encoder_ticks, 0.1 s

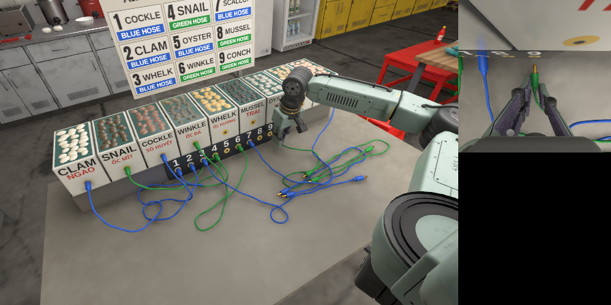R joints 73 94 -86 102 89 -83 30, 747 -186 49, 21 0 -98, 0 -100 0, 14. Torso joints 621. Base. Camera 213 266 608, 68 -31 -67, -47 -88 -6
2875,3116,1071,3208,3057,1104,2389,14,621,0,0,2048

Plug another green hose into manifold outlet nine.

2856,3114,1071,3182,3049,1108,2383,0,621,0,0,2048
